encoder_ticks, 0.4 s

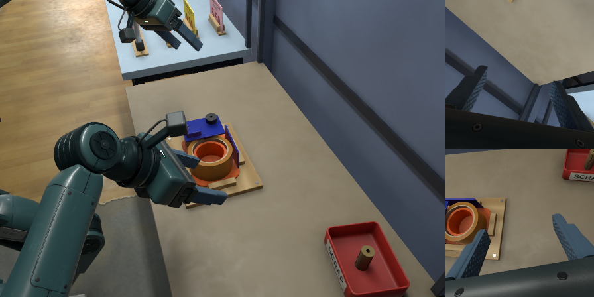R joints 58 65 -52 133 -130 75 51, 475 -218 169, 71 16 -69, 22 -98 0, 80. L joints 99 45 -88 110 -115 79 -83, 546 166 205, 60 -2 -80, -39 87 -31, 80. Torso joints 310. Base. Camera 391 -605 617, 21 69 -69, 95 -32 -3
2703,2782,1454,3563,568,2896,2629,80,3172,2561,1043,3303,742,2945,1102,80,310,0,0,2048

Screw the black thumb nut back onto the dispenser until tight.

2704,2782,1454,3563,568,2897,2630,80,3172,2570,1042,3314,730,2943,1109,80,310,0,0,2048
